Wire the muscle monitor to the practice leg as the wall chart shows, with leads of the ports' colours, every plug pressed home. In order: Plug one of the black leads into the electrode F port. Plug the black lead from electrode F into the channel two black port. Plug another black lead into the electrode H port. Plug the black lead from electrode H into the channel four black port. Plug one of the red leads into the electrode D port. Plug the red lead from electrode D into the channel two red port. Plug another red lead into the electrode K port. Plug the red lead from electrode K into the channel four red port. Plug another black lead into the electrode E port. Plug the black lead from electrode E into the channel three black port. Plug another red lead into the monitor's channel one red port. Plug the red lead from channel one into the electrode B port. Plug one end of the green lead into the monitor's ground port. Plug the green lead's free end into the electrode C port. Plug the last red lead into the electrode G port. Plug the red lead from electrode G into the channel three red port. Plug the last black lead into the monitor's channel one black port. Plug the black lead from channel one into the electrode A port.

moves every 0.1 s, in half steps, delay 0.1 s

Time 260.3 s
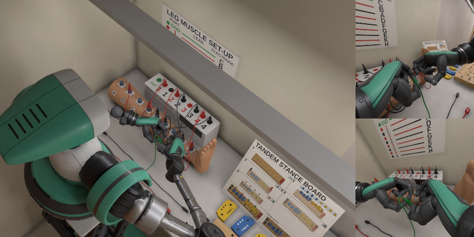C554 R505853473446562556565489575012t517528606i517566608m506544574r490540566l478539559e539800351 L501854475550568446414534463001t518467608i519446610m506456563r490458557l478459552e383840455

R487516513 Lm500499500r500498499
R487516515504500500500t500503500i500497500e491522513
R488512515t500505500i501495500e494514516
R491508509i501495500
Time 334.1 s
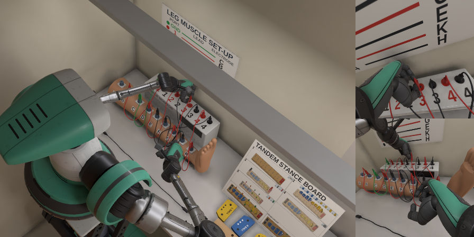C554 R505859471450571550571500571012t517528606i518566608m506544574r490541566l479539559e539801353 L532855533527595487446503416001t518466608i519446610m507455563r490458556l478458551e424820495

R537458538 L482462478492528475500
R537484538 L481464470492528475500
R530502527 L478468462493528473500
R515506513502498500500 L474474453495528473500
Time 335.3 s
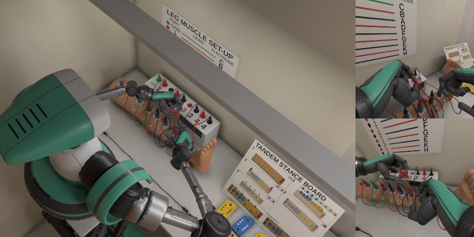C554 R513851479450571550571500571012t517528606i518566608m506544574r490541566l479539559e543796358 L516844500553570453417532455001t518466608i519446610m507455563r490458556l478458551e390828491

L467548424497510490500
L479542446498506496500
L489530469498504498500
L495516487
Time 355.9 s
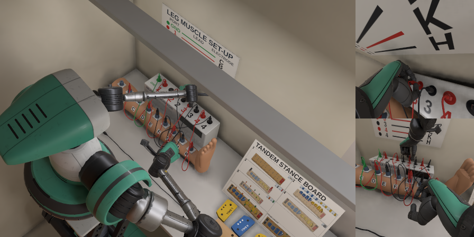C554 R504865472474586544575489565011t517528606i517566607m506544574r490540566l479539559e537807361 L533862534498600501500501400001t518466608i518445610m507455563r490457556l478458551e452800487

L500512500e502498498
hold
hold
L500516500
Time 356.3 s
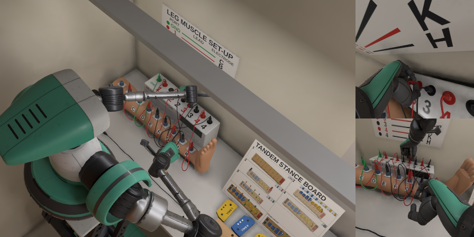C554 R504865472474586544575489565011t517528606i517566607m506544574r490540566l479539559e537807361 L533863534498600501500501400001t518466607i518445610m507455563r490457556l478458551e452800487

L500524500
L500530500
L498534500
L498532500
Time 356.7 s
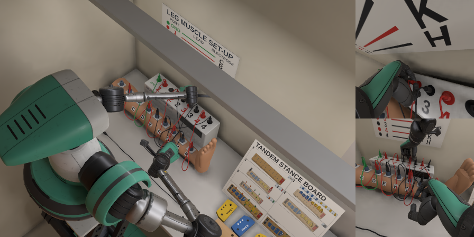C554 R504865471474586544575489565011t517528606i517566607m506544574r490540566l479539559e537807361 L534864534499600502500502400001t519466607i518445610m507455563r490457556l478458551e454799486

hold
L498518502e500498504
L496510502e495496510
L496508502e495498508
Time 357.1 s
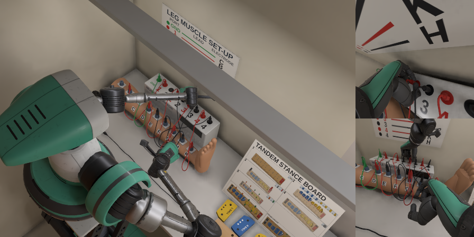C554 R504865471474586544575489565011t517528606i517566607m506544574r490540566l479539559e537807361 L534865534499600502500502400001t519465606i518444610m507455563r490457556l478458551e454798486

Le498502500
hold
hold
L498506502t501477485i506526479
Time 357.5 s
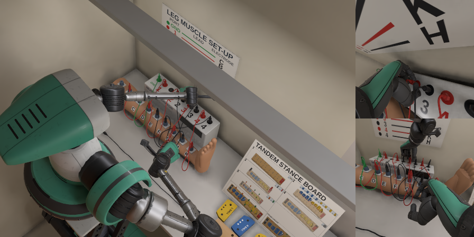C554 R504865472474586544575489565011t517528606i517566607m506544574r490540566l479539559e537807361 L534865534499600501500501400001t520465606i518444611m506455563r490457556l478458551e453798487

L500502502t500483491i505520484m500500502r500501502l500501501
L500498500t499495497i501504493m500501504r500504504l500501503e499494506
L500496500t498505500i499491497m500503508r500502508l501502506e499492508
Lt498507500i499489497m500501510r500501507e499494506
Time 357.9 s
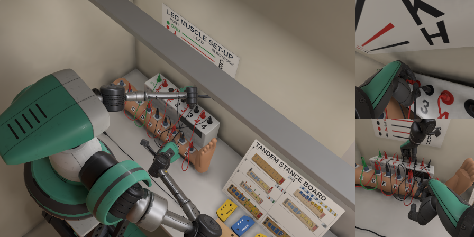C554 R504865472474586544575489565011t517528606i517566607m506544574r490540566l479539559e537807361 L534865534498600501500501400000t519465606i518444610m506456564r490459558l478459552e453798487

Lt498508501i499489500m500499510r500500506
Lt499503500i499496500m500498507l500500502
Lm500499505r499499504
Lt500499500l500500502
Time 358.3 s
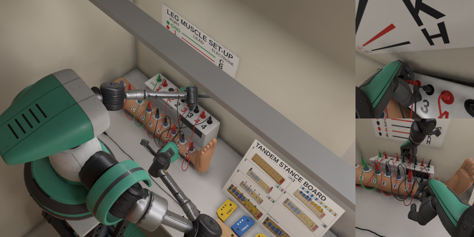C554 R504865472474586544575489565011t517528606i517566607m506544574r490540566l479539559e537807361 L534864534498600501500501400013t517473607i517433607m506456575r491461565l479460558e453797488

Li500501500m499500501
hold
L498498502500498500500
L496498502500496498500t500499500i500501501m500500499r500499500
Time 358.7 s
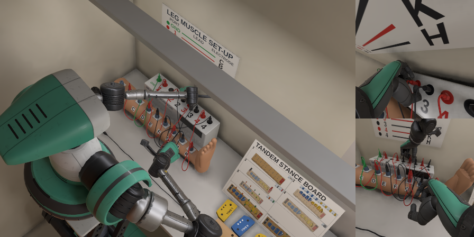C554 R504865472474586544575489565011t517528606i517566607m506544574r490540566l479539559e537807361 L534864533498600501500501400012t517472607i517434607m506456577r490460567l479460559e453797488

L494496501498496498500t500495500i500505501m500500498r500500499
L492496501498496498500e488498517
Li501506500
Li501506499m500500499
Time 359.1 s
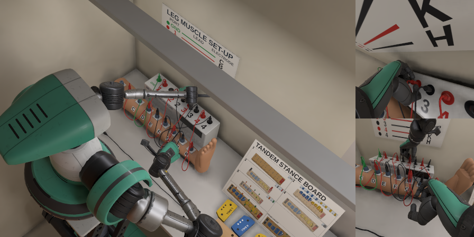C554 R505865472474586544575489565011t517528606i517566607m506544574r490540566l479539559e537807361 L533864533500600500503500400007t517469607i518437609m506456575r490460566l479460559e452797489

Lt500499499i501506499
Lt500498500i500506500
Lt500499499i500502499
Lt501489494i502511493m500500498r500499498l500500499
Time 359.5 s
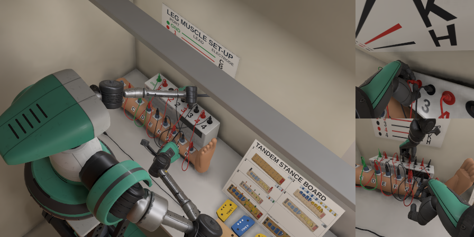C554 R505865472474586544575489565011t517528606i517566607m506544574r490540566l479539559e537807361 L533864533500600500503500400002t517467607i518443608m506457574r490460566l479460559e452797490

L498500500t503480488i505519487m500500497r501500497l500500497
Lt503476485i505522484m500500497l501500497
Lm500500497r500500497
Li505522483m500500497r500500497l501499498
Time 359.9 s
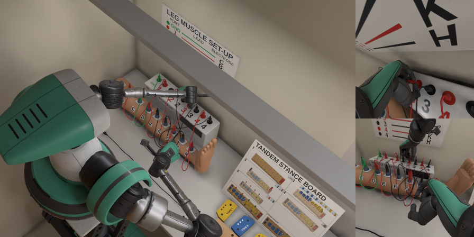C554 R504865472474586544575489565011t517528606i517566607m506544574r490540566l479539559e537807361 L533864534499600500503500400001t517466606i519444608m506457571r490460564l479460557e452797490

Lt503476483i505523482m500500497r500500497l500500498
Lt504476483m500500497r500500497l500500498
Lm500500497r500500497l500500498
L500506500
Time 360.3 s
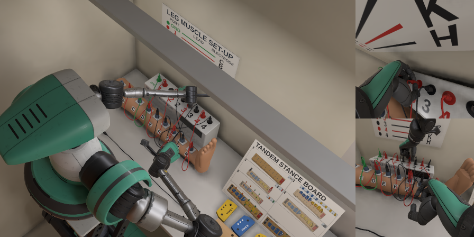C554 R504865472474586544575489565011t517528606i517566607m506544574r490540566l479539559e537807361 L533864534500600500504500400000t517465607i519444609m506456567r490460560l479460554e452797490

L500512500t504475483m500500497r500499498l500499498
L498518498
L498524500498500500500e505498494
L500528500i505524482m500499499r499499499l500499499e507496493
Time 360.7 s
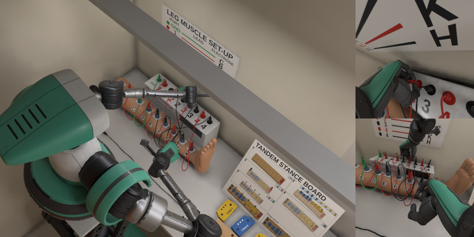C554 R504865471474586544575489565011t517528606i517566607m506544574r490540566l479539559e537807361 L533864533500600501503501400000t517465606i519444608m506456564r491460557l479459552e452797490

L500530500e509498491
hold
Lt504476484r500498499
L498518500
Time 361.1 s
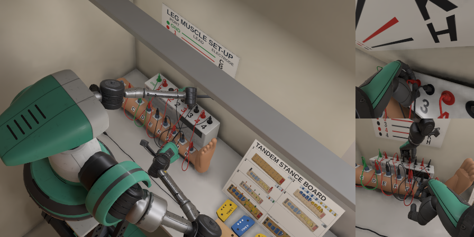C554 R504865471474586544575489565011t517528606i517566607m506544574r490540566l479539559e537807361 L533865533501600501503501400001t517465606i519444608m506455563r490459557l478458551e453796489

L498510500
L498508500
hold
hold
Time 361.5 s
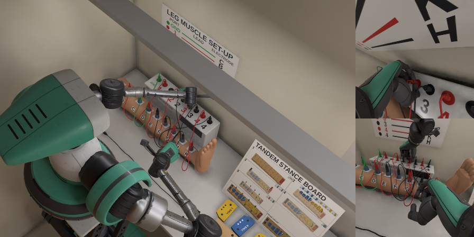C554 R504865472474586544575489565011t517528606i517566607m506544574r490540566l479539559e537807361 L533865533500600500503500400001t517465606i519444608m506455563r490457556l478458551e452796490

R507502489498500500500 L498508500
R514506475494498497500
R527512452489498493500
R535516433485496488500
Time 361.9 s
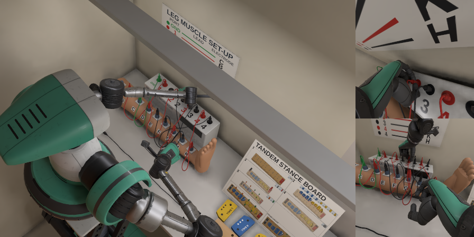C554 R506866469475587543575489566011t517528606i517566607m506544574r490540566l479539559e538806359 L533865533500600500503500400001t517465606i519444608m506455563r490457556l478458551e452796490

R542522418481496488500
R545526412481496488500e505452444
R547528412479498488500
R547528412479496488500
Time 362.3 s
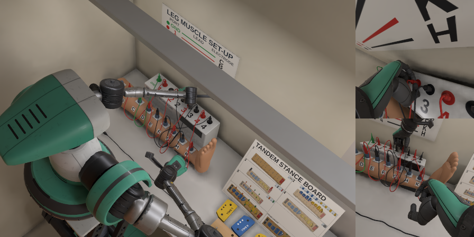C554 R514870453481593532572491569011t517528606i517566607m506544574r490540566l479539559e539798348 L533865533500600500503500400001t517465606i519444608m506455563r490457556l478458551e452796490

R545532412479496488500
R545536414479496486500
R544542418479496486500
R542548420479496488500
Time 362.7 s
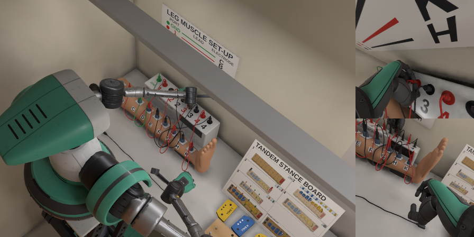C554 R523877434489598518570495571011t517528606i517566607m506544574r490540566l479539559e537790338 L533865533500600500503500400001t517465606i519444608m506455563r490457556l478458551e452796490

R537554429481496488500
R532556441483498488500
R522548460487498491500
R512536477490498495500
